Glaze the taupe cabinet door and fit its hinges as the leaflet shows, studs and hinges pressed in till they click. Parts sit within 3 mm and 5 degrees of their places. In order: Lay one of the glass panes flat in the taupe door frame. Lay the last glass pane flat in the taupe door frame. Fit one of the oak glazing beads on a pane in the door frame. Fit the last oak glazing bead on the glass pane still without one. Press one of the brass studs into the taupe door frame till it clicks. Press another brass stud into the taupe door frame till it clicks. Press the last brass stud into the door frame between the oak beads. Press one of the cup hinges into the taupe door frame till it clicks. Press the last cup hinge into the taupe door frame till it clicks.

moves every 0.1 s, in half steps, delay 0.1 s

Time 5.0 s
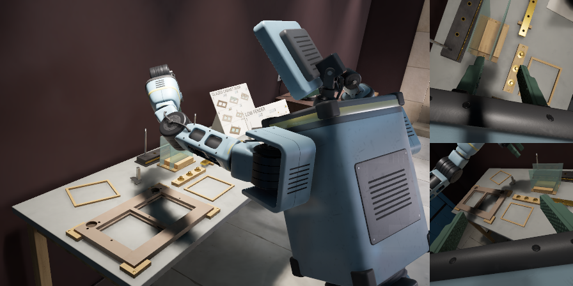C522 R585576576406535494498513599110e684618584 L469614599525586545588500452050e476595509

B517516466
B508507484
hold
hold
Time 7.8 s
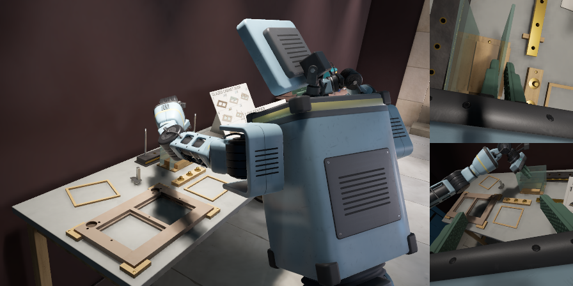C522 R587576579406535502506513599110e685618580 L479649617529586542582500443004e478613519

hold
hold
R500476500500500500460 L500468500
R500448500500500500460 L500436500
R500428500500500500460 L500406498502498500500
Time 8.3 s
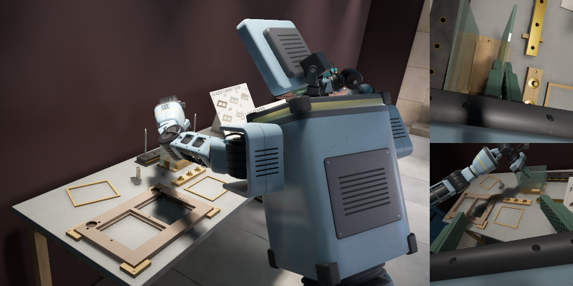C522 R586572579406534501506513599100e683614583 L479645618529586542582500443004e477609520

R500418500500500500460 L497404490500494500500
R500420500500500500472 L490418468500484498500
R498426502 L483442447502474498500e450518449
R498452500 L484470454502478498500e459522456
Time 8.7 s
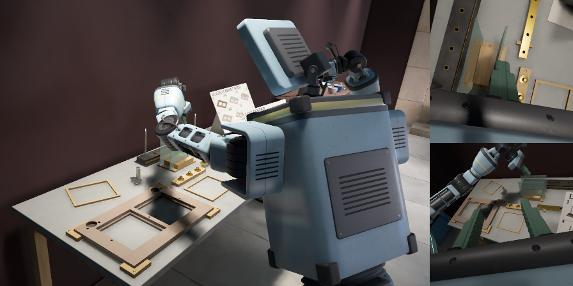C522 R587555579406535501506513599050e676601589 L477626613525586545587500451000e470606514

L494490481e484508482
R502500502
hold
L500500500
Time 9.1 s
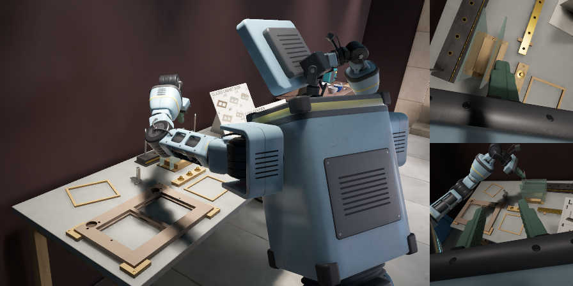C522 R587551579406535501506513599050e675599590 L476623609522585548590500457000e468607512

hold
L498496500500502500540
L496480503500510500540
L493462507498518500540
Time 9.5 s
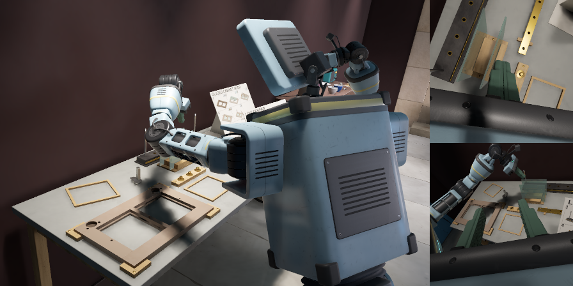C522 R586551579406535501506513599050e675599590 L475623609523585547589500455013e468605513

L491458507498520502529
L491464505498516502500
L496480501500510500500
L500492500500504500500
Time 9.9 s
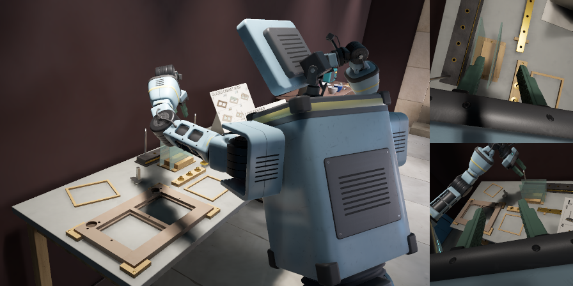C522 R587551579406535502506513599050e675599590 L474614610529586543583500444049e472597517

hold
hold
L503524508
L508548517
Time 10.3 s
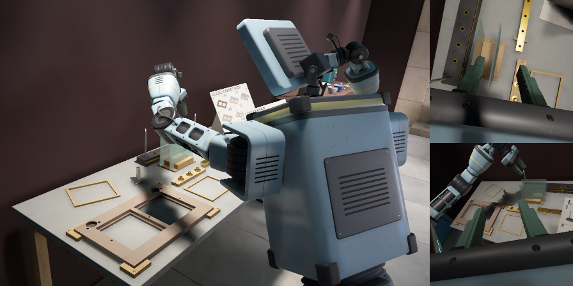C522 R587551579406535502506513599050e675599590 L474615610529586542582500443049e472598517

L513570524
L517578526
L515584524
L512584520
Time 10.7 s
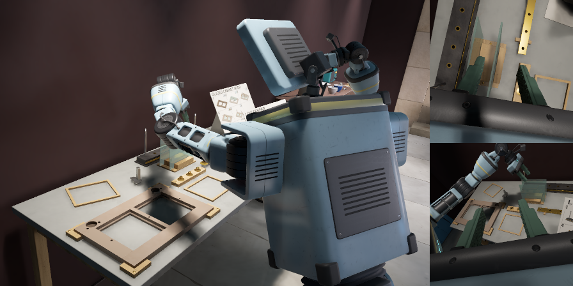C522 R587551579406535502506513599050e675599590 L477630615530586542582500443049e475605520

L508574513
L503562506
L500550502
L500540500
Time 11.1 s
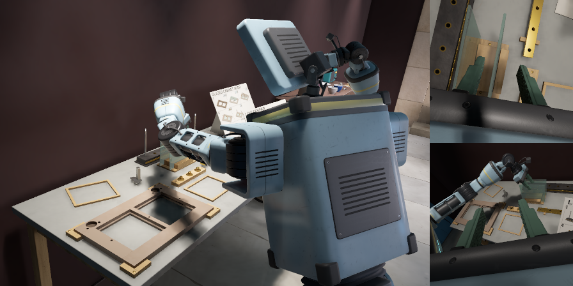C522 R587551579406535502506513599050e675599590 L479646618530586542582499443049e477611520

L500522500
hold
hold
L500500500500500502460
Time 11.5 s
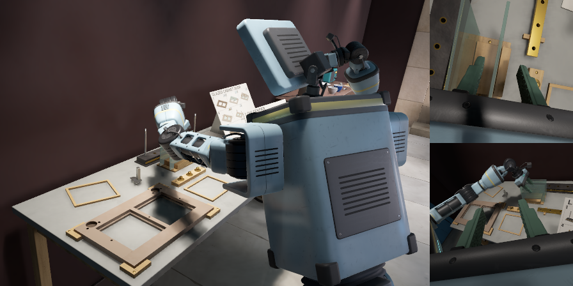C522 R587551579406535502506513599050e675599590 L479650618530586542582500443049e478613520

L500500500500500502460
L500500500500500500460
L500498500500500500469
hold
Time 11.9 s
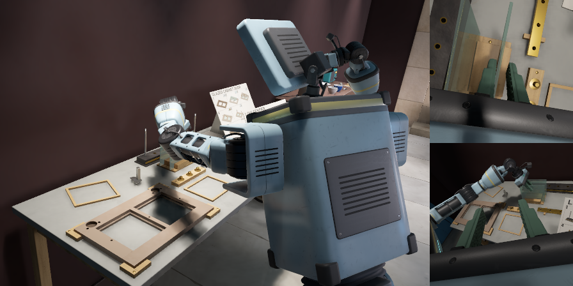C522 R587551579406535501506513599050e675599590 L479650618529586542582500443004e478613520

L500500500
hold
hold
L500468500
L500436500502500500500
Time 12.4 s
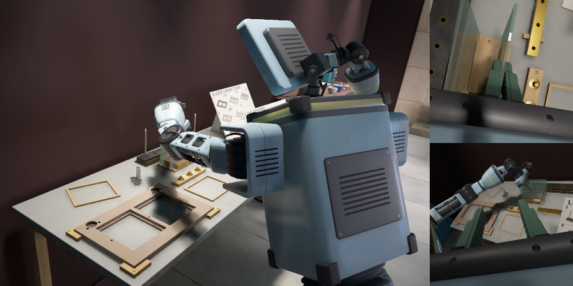C522 R586551579406535501506513599050e675599590 L479648618529586542582500443003e477612520

L498408498502498500500
L497400490502494500500
L492414469502484498500
L483440447502474498500e450516451
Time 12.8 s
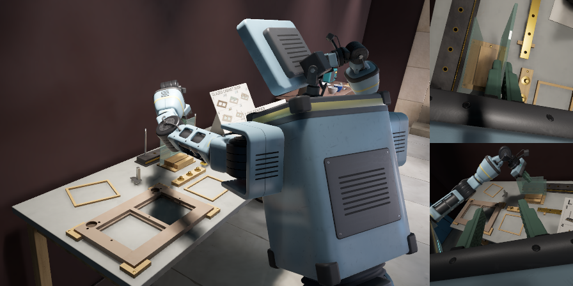C522 R587551579406535501506513599050e675599590 L478628615526585545586501449003e473605517

L475458428502466498500
L471466414504458499500
L468472405504452499500
L468476403504452497500
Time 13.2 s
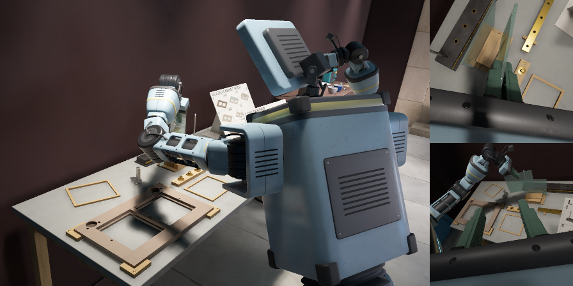C522 R586551579406535501506513599050e675600590 L471620597511584553597502478003e460611501

L468474403504452497500
L466474403504452499500
L464474403504452499500
L466476403504454499500
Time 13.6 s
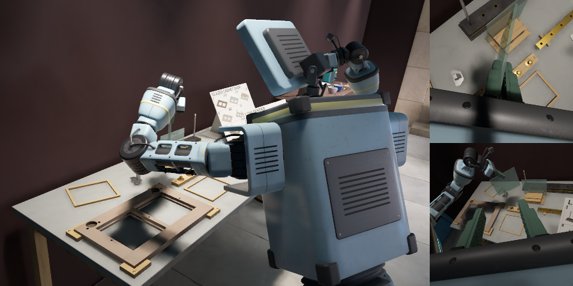C522 R587551579406535501506513599050e675600590 L463614575491582556599501514003e451612483

L470478416504460499500
L476482436502468498500
L485490462500480498500
L494496485500492500500
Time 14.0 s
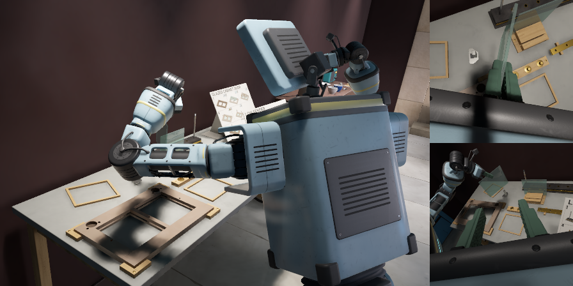C522 R586551579406535501506513599050e675600590 L458610561478581554593500538003e448610473

hold
hold
hold
B500501503
B501503511
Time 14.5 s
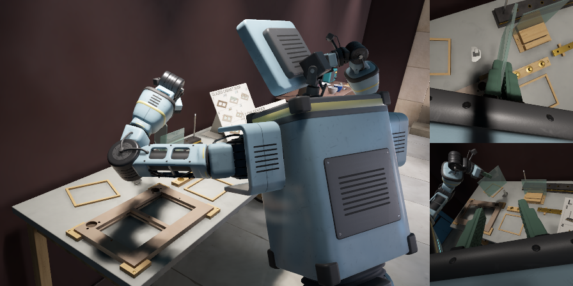C522 R586551579406535501506513599050e674599590 L458610560478581554592500538003e448610472

B503505523
B504508534
B505511545
B506514554
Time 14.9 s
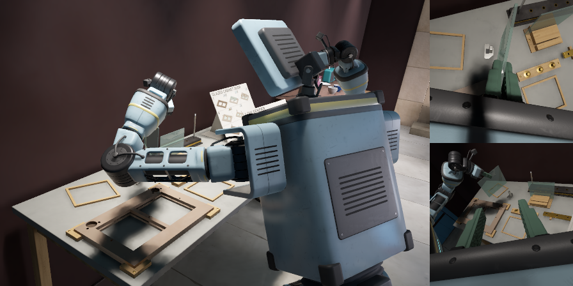C522 R572551578406535492496513599050e658599598 L446610547472581551588500547003e445610458

B506516561
B507517567
B507518572
B507519576
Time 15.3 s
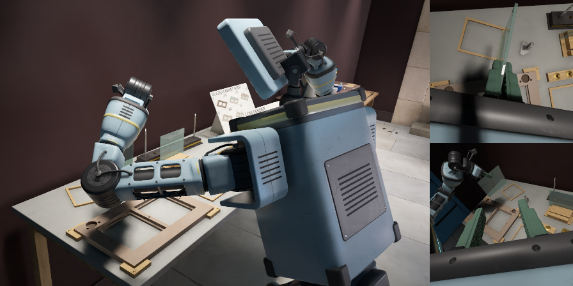C522 R542551571410535473476513596050e623599607 L426610514463581545577500564003e443610427

B507520577
B508520577
B508519575
B507518571
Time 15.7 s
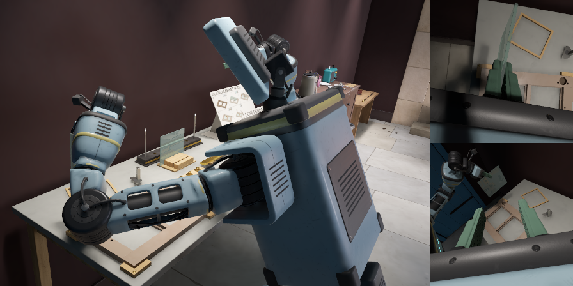C522 R511551554419535453454513588050e581599609 L410610472453581535560500580003e448610391

B506516565
B506514558
B505513550
B504511541
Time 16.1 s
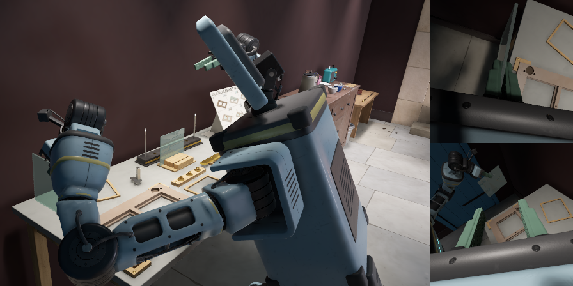C522 R490551537429535439439513578050e549599604 L406610438448581526544500590003e457610365

B503507530
B502504519
B501502508
hold
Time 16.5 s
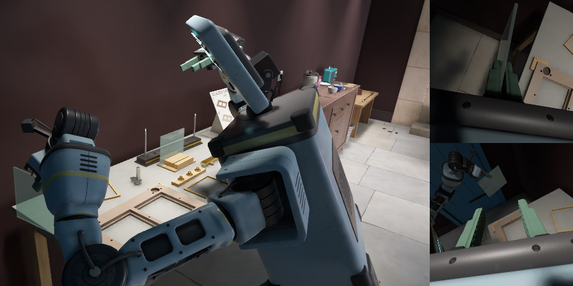C522 R483551530433535434434513574050e538599601 L406610426446581522538500592003e462610357

hold
hold
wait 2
R498500502
R491502509502500500500
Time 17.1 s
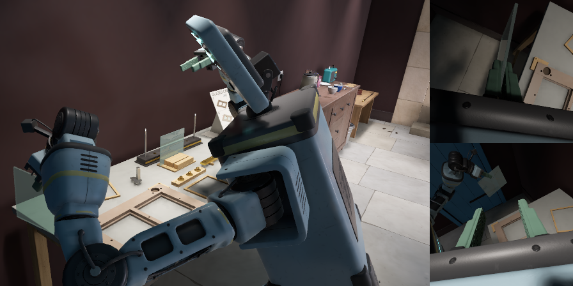C522 R484551531433535435434513574050e538600601 L406610426446581522538500592003e462610357

R482504518506502499500
R470506526508502499500e500494500
R461510537510502499500e500496500
R451516548514502498500e500490500
